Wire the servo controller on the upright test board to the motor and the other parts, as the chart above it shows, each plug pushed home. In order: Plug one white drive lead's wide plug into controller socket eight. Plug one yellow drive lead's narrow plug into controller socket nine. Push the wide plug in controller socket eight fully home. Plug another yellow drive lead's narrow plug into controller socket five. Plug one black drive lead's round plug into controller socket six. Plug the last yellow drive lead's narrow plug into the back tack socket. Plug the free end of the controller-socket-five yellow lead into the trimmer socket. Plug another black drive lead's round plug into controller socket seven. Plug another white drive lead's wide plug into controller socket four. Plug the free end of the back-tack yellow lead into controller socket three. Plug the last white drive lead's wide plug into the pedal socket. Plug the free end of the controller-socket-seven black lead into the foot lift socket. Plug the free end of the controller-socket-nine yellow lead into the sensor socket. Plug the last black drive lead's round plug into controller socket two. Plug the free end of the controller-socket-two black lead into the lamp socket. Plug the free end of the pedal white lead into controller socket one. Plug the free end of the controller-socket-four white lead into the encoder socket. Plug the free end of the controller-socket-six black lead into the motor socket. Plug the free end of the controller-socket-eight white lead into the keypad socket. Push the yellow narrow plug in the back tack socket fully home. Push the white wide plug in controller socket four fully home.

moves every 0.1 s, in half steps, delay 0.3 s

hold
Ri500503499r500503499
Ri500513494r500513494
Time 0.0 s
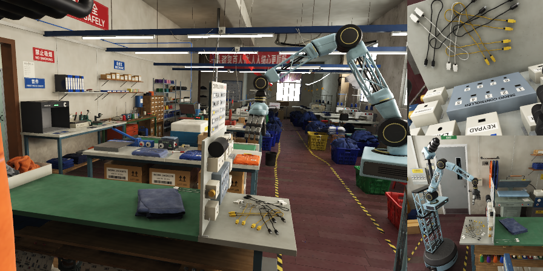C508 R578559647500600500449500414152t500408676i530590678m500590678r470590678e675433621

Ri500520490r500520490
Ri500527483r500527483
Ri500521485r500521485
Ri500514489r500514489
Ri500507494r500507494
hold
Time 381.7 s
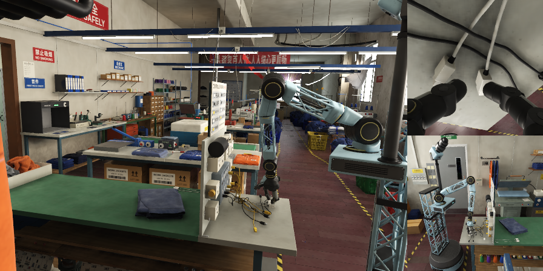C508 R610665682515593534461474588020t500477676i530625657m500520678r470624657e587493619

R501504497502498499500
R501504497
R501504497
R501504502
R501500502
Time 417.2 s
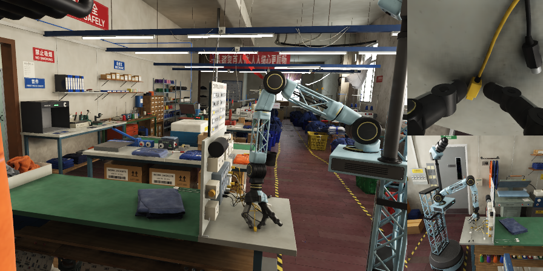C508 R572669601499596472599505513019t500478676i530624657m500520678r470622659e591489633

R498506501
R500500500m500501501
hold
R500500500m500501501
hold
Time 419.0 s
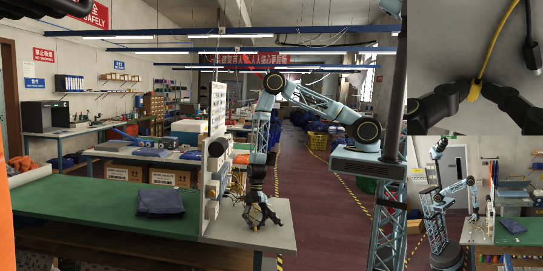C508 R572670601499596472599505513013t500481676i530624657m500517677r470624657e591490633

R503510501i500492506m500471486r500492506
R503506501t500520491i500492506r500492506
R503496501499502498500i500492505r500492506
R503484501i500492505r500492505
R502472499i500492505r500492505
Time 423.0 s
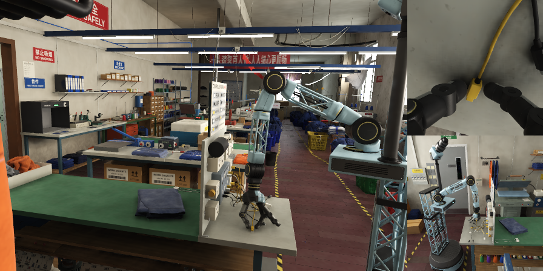C508 R569670602497596473599505509020t500478676i530625657m500521678r470624657e590489631

hold
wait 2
Rm500501501
hold
hold
R498506501
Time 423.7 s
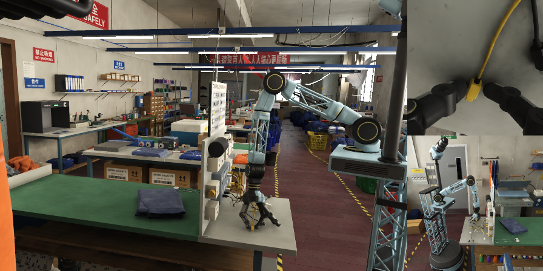C508 R569670602497596473600505508019t500478676i530625657m500520678r470624657e590489631

R498512501t500501500m500500501
R498514501t500504500m500496501
Rt500506500m500496501
hold
Rt500506500m500497501
Rt500505498i500499501m500494498
Rt500513494i500495505m500481492r500496503
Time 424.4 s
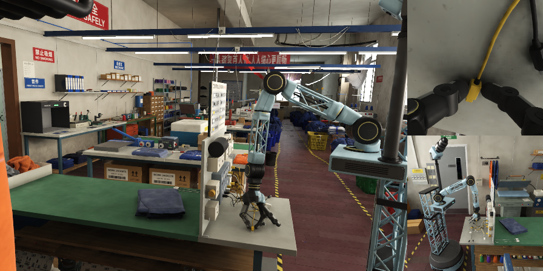C508 R569670602497596473600505508013t500481676i530625657m500517677r470624657e590490630

Rt500521490i500493506m500470485r500493506
Rt500521490i500493506m500470485r500490508
Ri500492506m500470485r500493505
Ri500492506r500495504
R503502501i500492506r500498501
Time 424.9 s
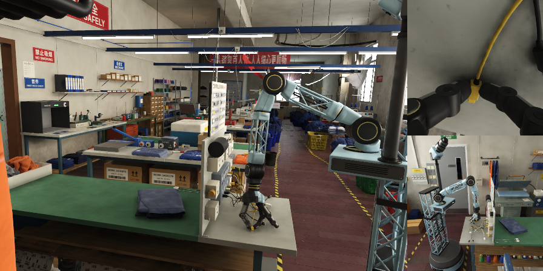C508 R568670602496596473599506509008t500483675i530618662m500514676r470615665e590490633

R503492501i500492505
R502480499i500492505r500499500
R500468500i500492505r500495503
R501460502t500515493i500492505m500478490r500493504
R500458500t500510497i500492505m500486495r500492505
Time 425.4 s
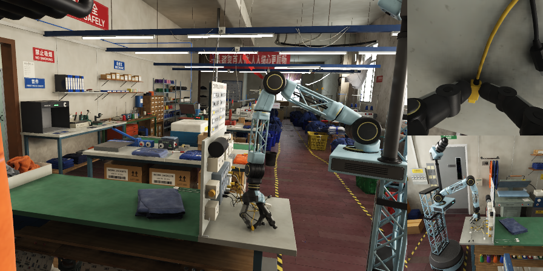C508 R569669602497596473600505508008t500483675i530609669m500514676r470608670e591489631

R499466498t500508497i500495503m500488496r500495503
Ri500499500
R502498499m500487495r500500499
hold
Ri500498501r500499500
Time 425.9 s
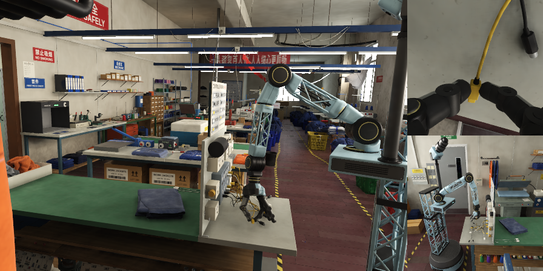C508 R569660602497596473599506508009t500483675i530599675m500515677r470600675e595480624

R500494500i500497501r500496502
R500484500
R501466502i500497501r500496501
R500448500
R500438500500498500500
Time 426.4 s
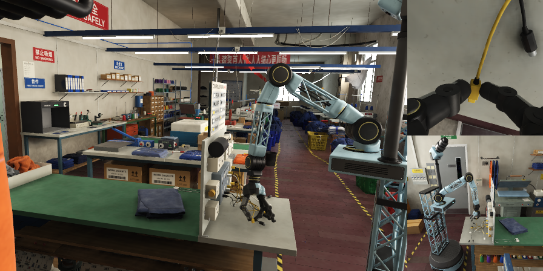C508 R569658602497596473600505508009t500483675i530597676m500515677r470597676e595478623

R501436502500494500500t500510496m500485494
R502444505500478500500t500512495m500482492
R503456512499460498500t500515494m500478490
R504470518499442498500t500517493m500475488
R506480524499428498500t500519491m500473486
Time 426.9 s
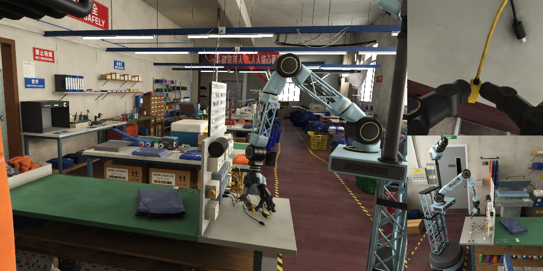C508 R569644602498596473599506512009t500483675i530595676m500515677r470594676e602468616

R508484527502422499500t500520490m500470484
R509484525502420499500
R508482523502418499500
R508484523501418497500
R506484524501418497500
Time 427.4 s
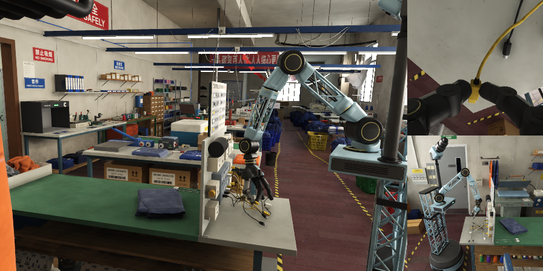C508 R571637609515596478570505572008t500484675i530595676m500515677r470594676e605464610

R506484524501418497500
R503484523500420500500
R501484523500420500500
R500484524502418499500
R497482523502418499500
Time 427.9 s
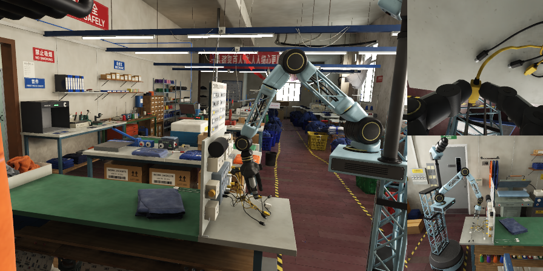C508 R573632616527596495501505600008t500484675i530595676m500515677r470594676e606463606

R497482523503420501500
R497484528503420501500
R497482528502420499500
R498482525502420499500
R498484525501420502500
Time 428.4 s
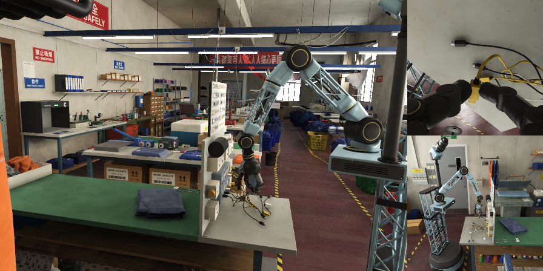C508 R572628623523596515432504573008t500484675i530595676m500515677r470594676e610459603

R499482527501420502500
R499482529503420501500
R499482529503420501500
R498482529500420500500
R493482534500420500500
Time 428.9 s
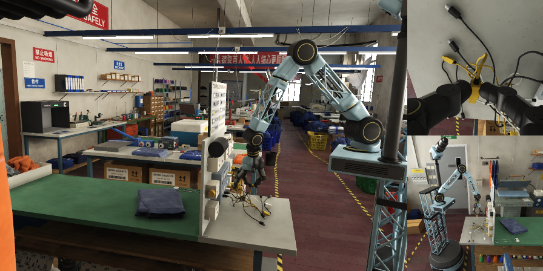C508 R571623630508596527401504514008t500484675i530595676m500515677r470594676e615453603

R488482538501420502500
R481482537501420502500
R478484534501428502500
R478486534500436500500
R480488529498442501500
